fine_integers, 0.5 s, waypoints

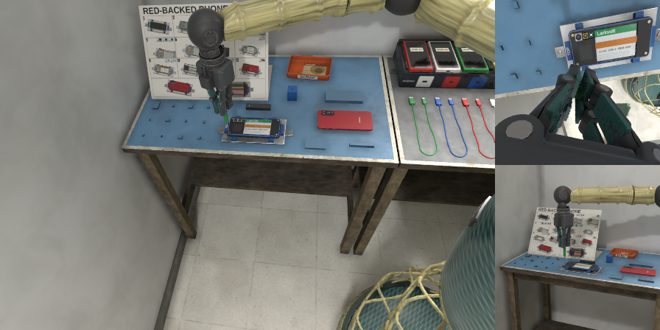R 829 32 960, -1 0 -100, -99 -17 1, 6. Base. Camera 271 425 1585, 46 -37 -81, -72 -69 -9
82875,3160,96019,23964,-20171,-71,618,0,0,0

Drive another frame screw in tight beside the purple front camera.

82889,3127,96462,30280,-8041,-9,0,-2,1,3
